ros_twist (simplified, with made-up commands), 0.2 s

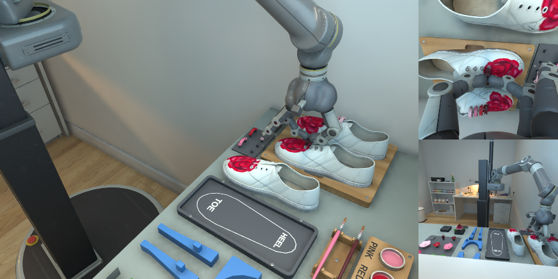R 449 -603 84, 2 -8 -100, -18 98 -8, 0, tips 0 -14 158, 30 108 171, 0 10 160, -30 104 173. Base. Camera -174 -943 645, 50 59 -63, 73 -68 -5

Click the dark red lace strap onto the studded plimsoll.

twist: {linear: {x: -0.001, y: -0.001, z: -0.030}, angular: {x: 0.00, y: 0.00, z: 0.00}}
gripper: {position: 0.000}
thumb: {thumb_x: 0.000, thumb_y: 0.000, thumb_z: 0.000}
index: {index_x: 0.000, index_y: -0.007, index_z: 0.005}
middle: {middle_x: 0.000, middle_y: 0.000, middle_z: 0.000}
ring: {ring_x: 0.000, ring_y: 0.000, ring_z: 0.000}
cmd_vel: {linear: {x: 0.000, y: 0.000}, angular: {z: 0.00}}
